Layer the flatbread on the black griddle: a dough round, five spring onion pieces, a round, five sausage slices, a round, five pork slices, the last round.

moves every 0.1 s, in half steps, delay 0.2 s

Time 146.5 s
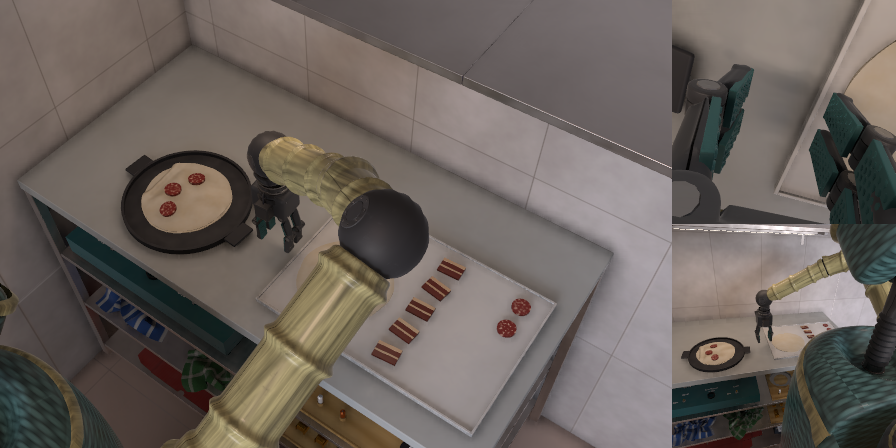C552 R470820491500600501584500445055e514702396

R601498455e551504435
R601500455e548506435
R600500456e547508436
R601500455e544510436
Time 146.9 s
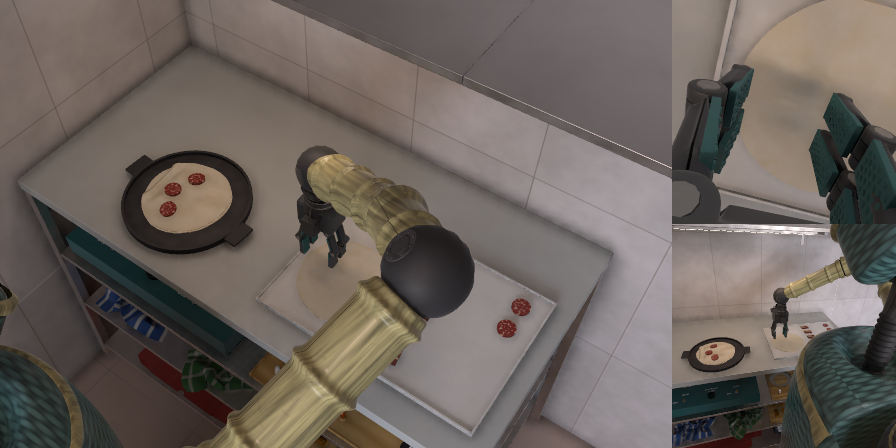C552 R492820481500600500584500445055e526703382

R601500455e541512436
R601500455e538514438
R601500458500500500500e536514439
R601500458e534516439
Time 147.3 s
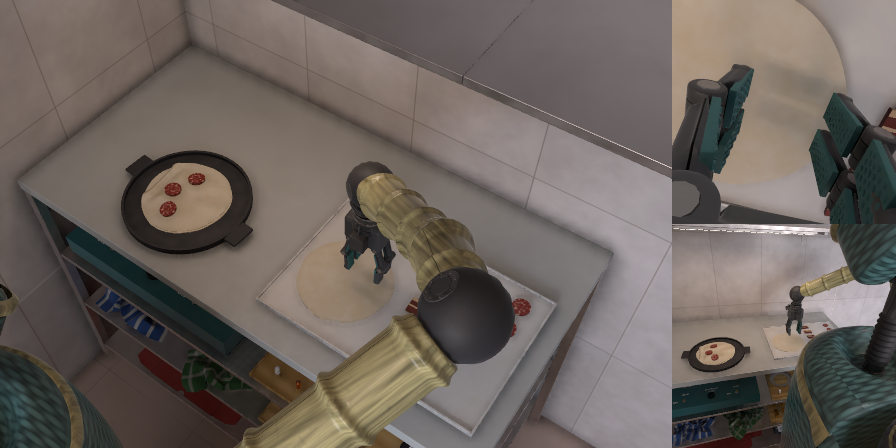C552 R515820471500600500584500445055e536705367

R601500455e531518441
R601500455e527518444
R601498458e525518448
R601500458e522518450
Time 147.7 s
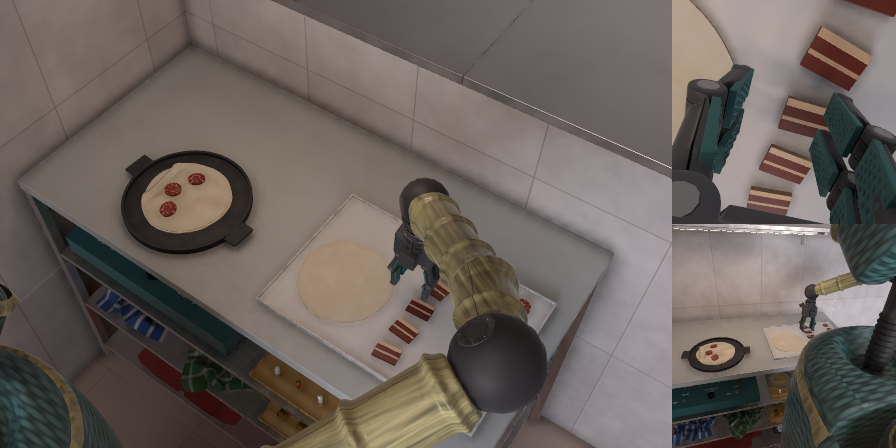C552 R537820461500600500584501445055e544709353

R601500455e519518453
R600502456e519522455
R594504458e518524464
R579514465e515524473
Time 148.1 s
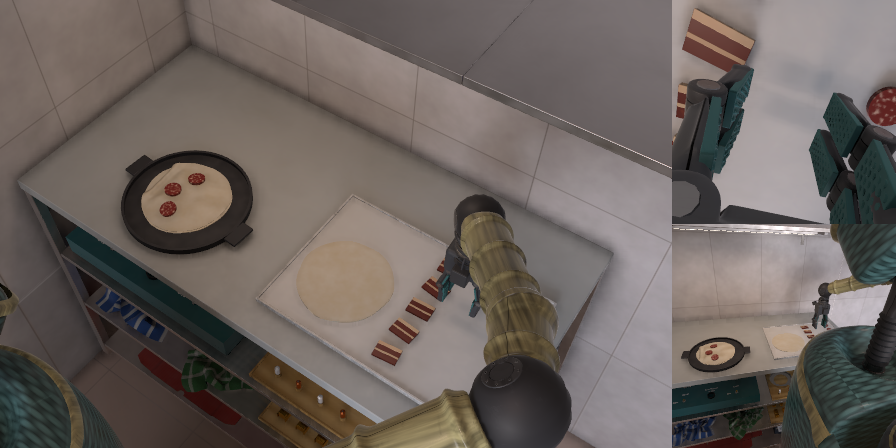C552 R560820452500600500584501445055e549713342

R560520474
R535524486
R514524495
R500514500
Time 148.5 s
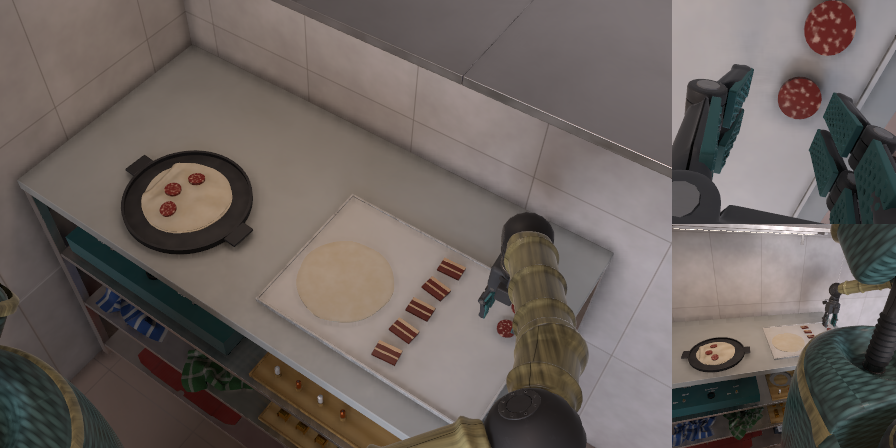C552 R578823444499600500584500445055e552719335

hold
R497498500
hold
hold
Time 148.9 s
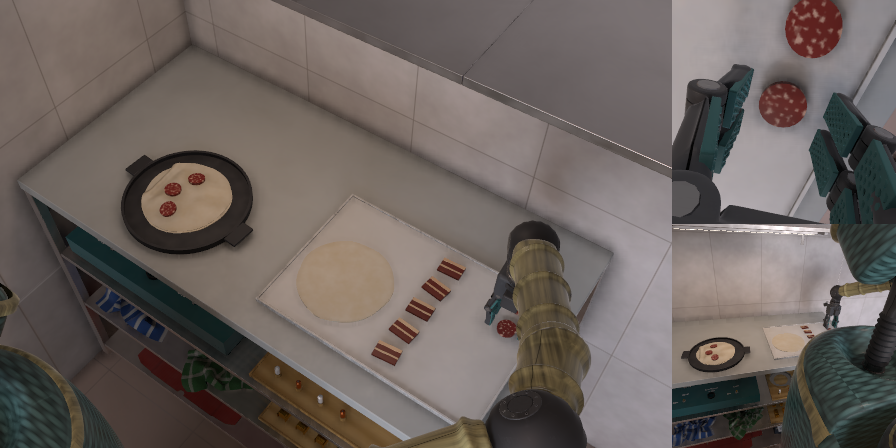C552 R580827443500600500584500445055e553720336

hold
R498498501
R497498502
hold
hold
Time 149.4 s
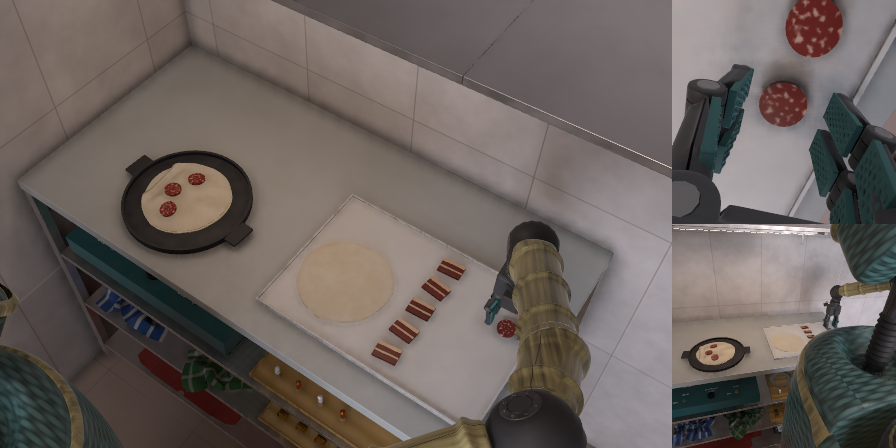C552 R580826443500600500584500445055e553720336

hold
R500508500
R500518500
R500522500
R500520500500500500491
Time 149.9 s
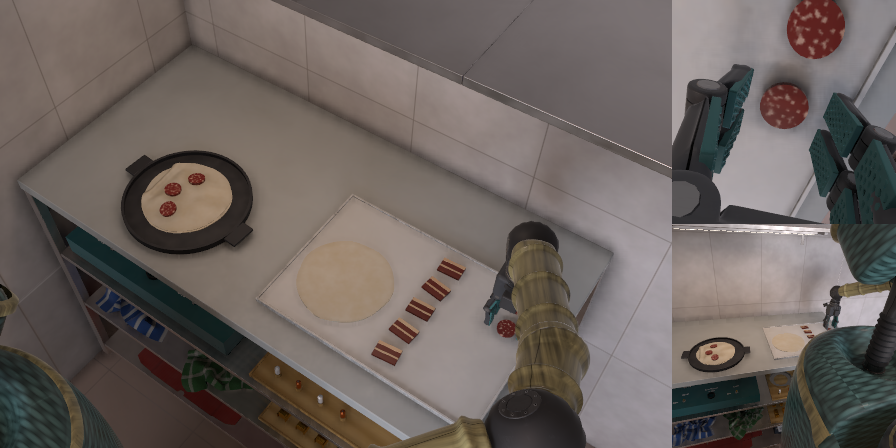C552 R580828443500600500584500445055e553720336

R498514501
R498508501
hold
hold
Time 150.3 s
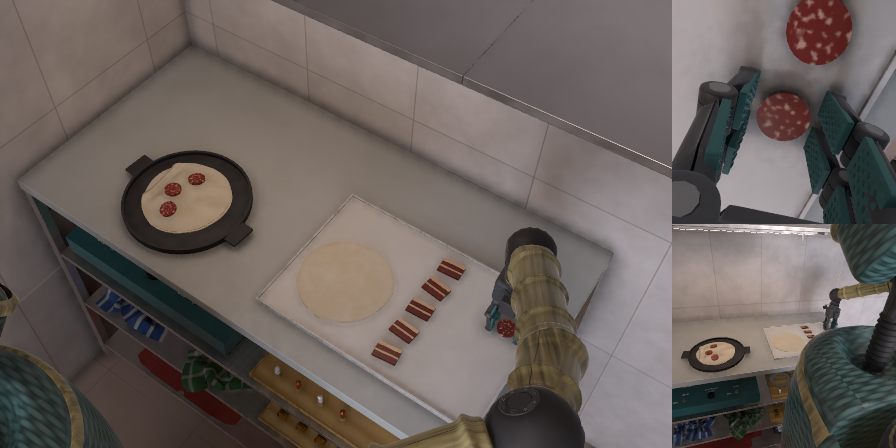C552 R580831443500600500584500445046e553722338

R500504500500498500490
hold
hold
R497504500498500501497
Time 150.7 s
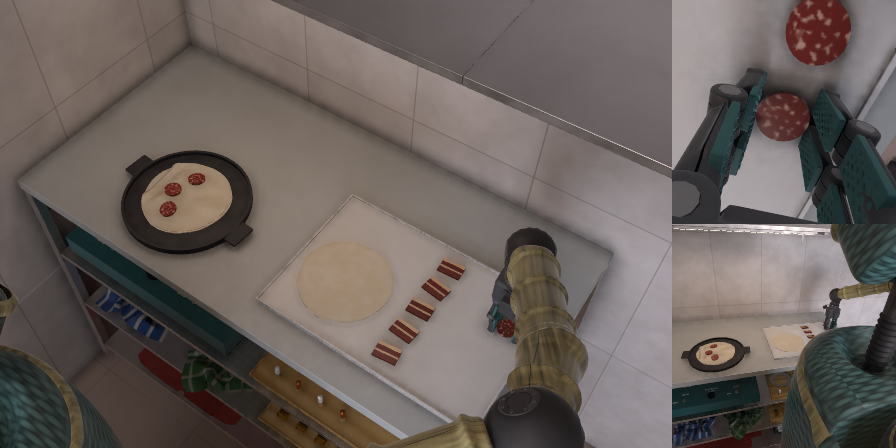C552 R580831443501600500584500446036e553721338

hold
hold
hold
R499496498
R497486500e501500492
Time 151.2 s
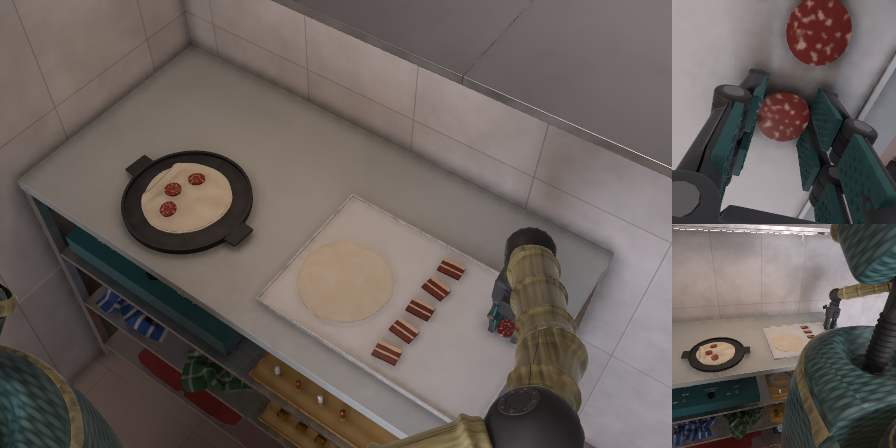C552 R580831443501600500584500446034e553721338

R494472502
R488462507
R479462511
R474470512
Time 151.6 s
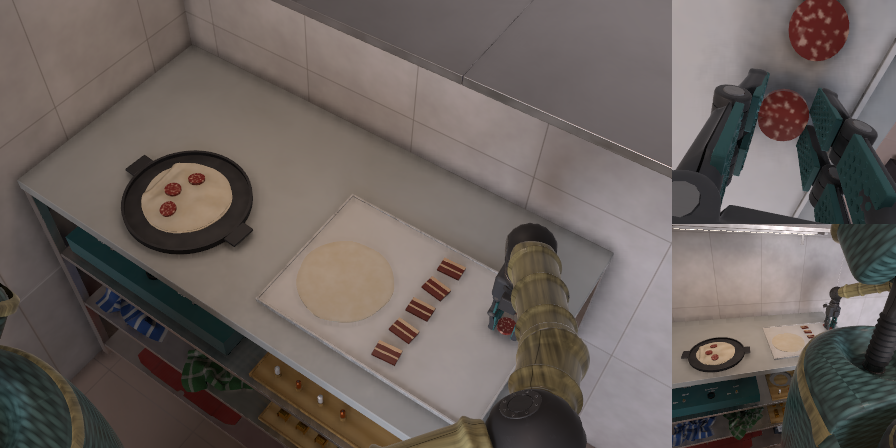C552 R579828443500600500584500446034e553721337

R483484508
hold
hold
hold
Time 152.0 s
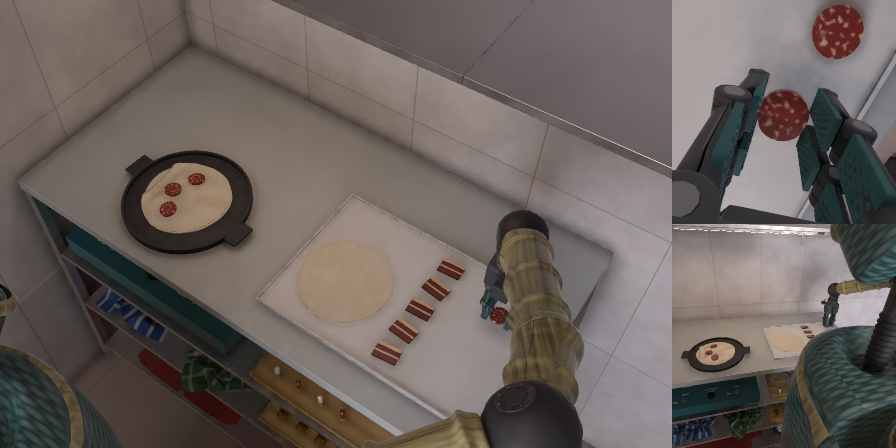C552 R575822445500600500584500446034e551717337

R479496511
R457494526e495496516
R434492538
R415494547
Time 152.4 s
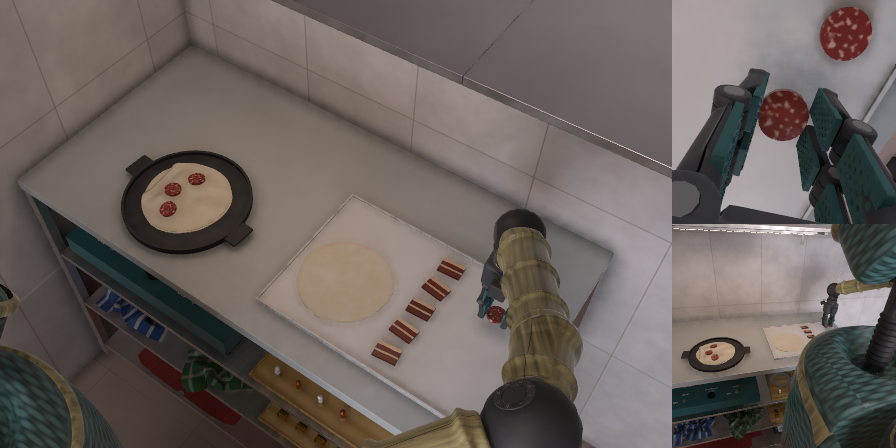C552 R572822447500600500584500446034e551717338

R405492553e479480551
R400492554e477482553
R402494553e474482555
R403496554e472482559
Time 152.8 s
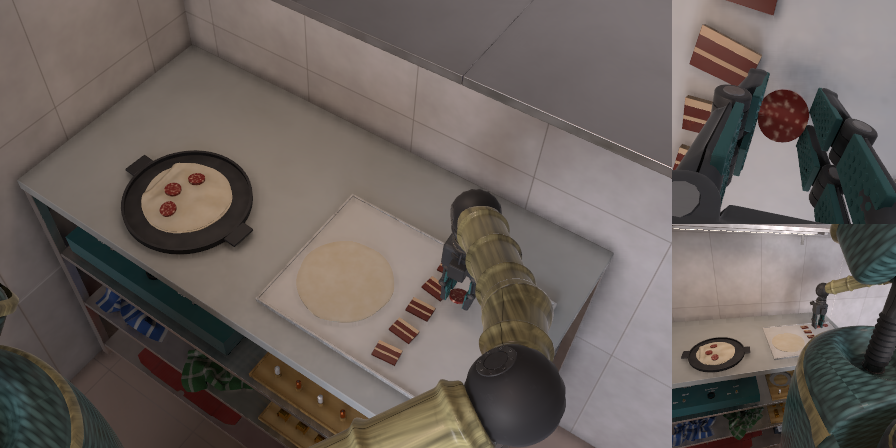C552 R554821458500600500584499446034e548713347

R403496554e469484562
R401498556e468486563
R400500554e466490564
R403498554e462490565
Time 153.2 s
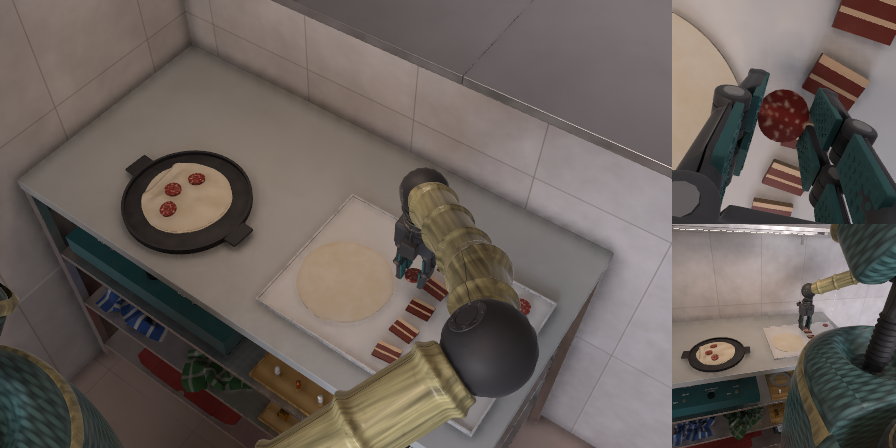C552 R533820470500600500584499446034e541709360

R403498554e459492564
R403498554e457494566
R401498556e456496567
R401500556e453498567
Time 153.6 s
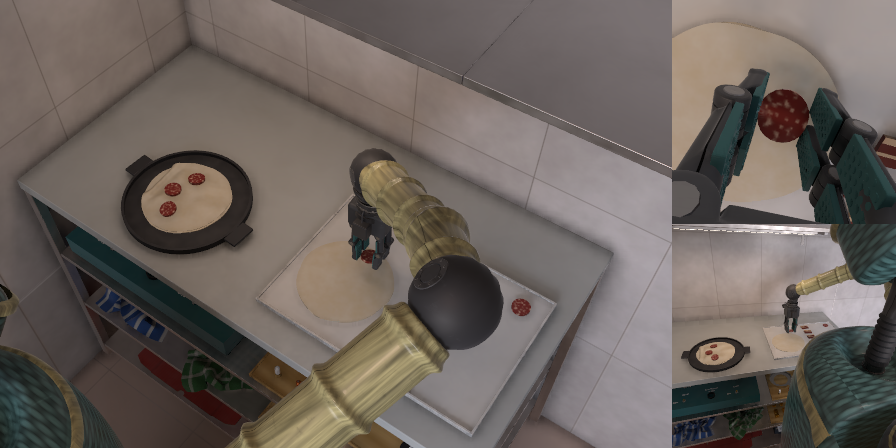C552 R511820482500600500584500446034e533707375

R403500554e450500566
R403498554e446500564
R403498554e445502563
R403500554e442506562
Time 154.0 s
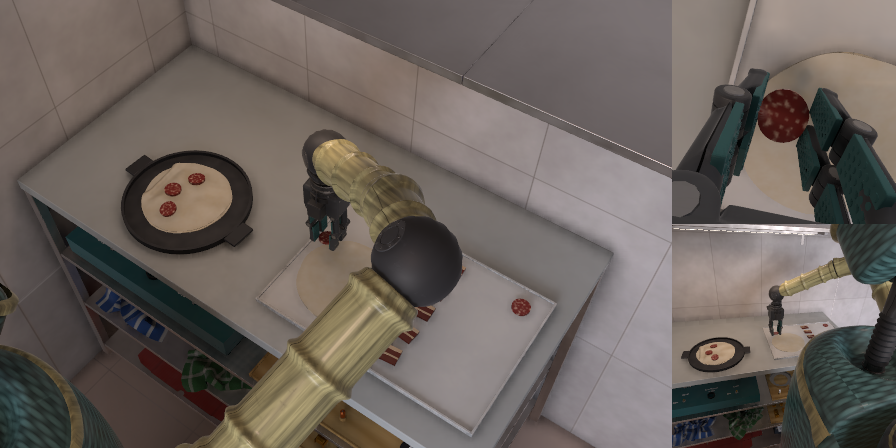C552 R490820494500600500584500446034e522706390

R403500554e439508562
R402502553e438512560
R401498556e437512559
R404498556e433514557
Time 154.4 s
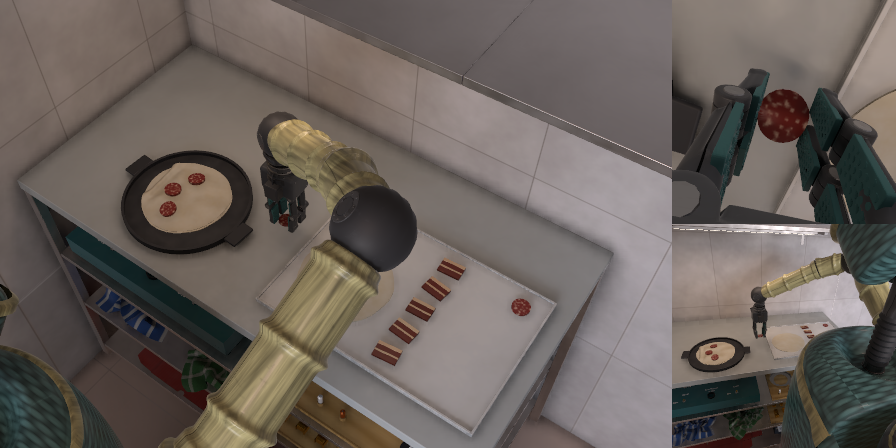C552 R468820506500600499584500446034e509707404

R403500554e430518556
R402502553e429522555
R406504555502502499500e427524553
R409510552e429530549
